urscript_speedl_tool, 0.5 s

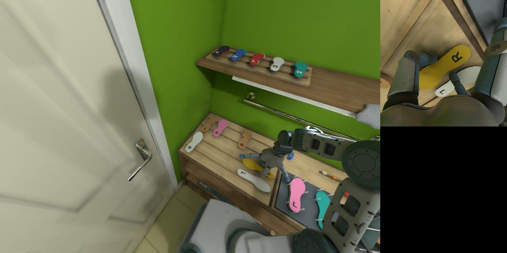R 406 704 275, -7 99 -10, -53 -12 -84, 47, tips 0 -33 157, 124 0 138, 0 33 158, -124 0 138. Base. Camera 1496, 0 77 64, 100 0 0

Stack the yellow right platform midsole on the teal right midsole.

speedl(in_tool([0.000, 0.000, 0.000, 0.00, 0.00, 0.00]), a=5)
rq_move(211)
set_thumb([0.000, 0.018, 0.000])
set_index([0.003, 0.000, -0.001])
set_middle([0.000, -0.018, 0.000])
set_ring([0.001, 0.000, -0.002])
set_base([0.000, 0.000, 0.000])
